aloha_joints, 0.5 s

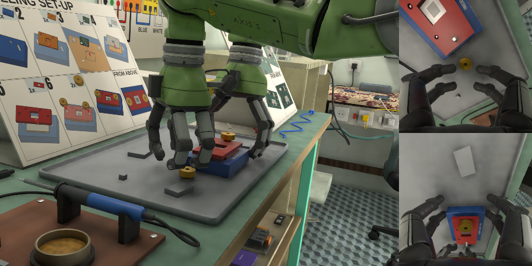R joints -14 -11 36 72 149 116 -23, 452 -69 26, 1 14 -99, -100 1 -1, 79, tips 18 -47 146, 18 48 147, -18 47 147, -18 -48 147. L joints -14 7 11 82 136 126 111, 481 97 26, -1 0 -100, -78 63 1, 31, tips 18 24 130, 18 -23 131, -18 -23 130, -18 23 131. Torso joints 809. Base. Camera 232 619 222, 37 -90 -24, -91 -40 8
[-0.247, 0.122, 0.198, 1.429, 2.368, 2.194, 1.933, 0.25, 0.018, 0.024, 0.130, 0.018, -0.023, 0.131, -0.018, -0.023, 0.130, -0.018, 0.023, 0.131, -0.250, -0.187, 0.621, 1.264, 2.593, 2.032, -0.406, 0.62, 0.018, -0.047, 0.146, 0.018, 0.048, 0.147, -0.018, 0.047, 0.147, -0.018, -0.048, 0.147, 0.809, 0.000, 0.000, 0.000]

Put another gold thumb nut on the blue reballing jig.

[-0.248, 0.134, 0.157, 1.401, 2.428, 2.092, 1.993, 0.24, 0.019, 0.024, 0.131, 0.018, -0.024, 0.130, -0.018, -0.024, 0.130, -0.018, 0.023, 0.131, -0.250, -0.187, 0.621, 1.263, 2.593, 2.033, -0.406, 0.52, 0.018, -0.042, 0.146, 0.018, 0.036, 0.146, -0.018, 0.037, 0.146, -0.018, -0.037, 0.146, 0.809, 0.000, 0.000, 0.000]
